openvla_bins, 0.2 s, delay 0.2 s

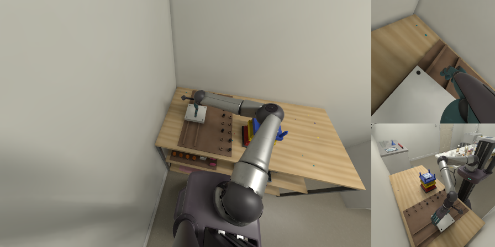R 81 -106 945, -1 65 76, 13 -75 64, 96, tips 15 -37 106, 21 130 107, 4 131 108, -12 131 104, -31 125 83. Base. Camera 800, 0 -55 -84

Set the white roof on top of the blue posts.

126 135 135 128 130 132 255 128 128 128 128 128 128 128 128 128 128 128 128 128 128 128 128 128 128
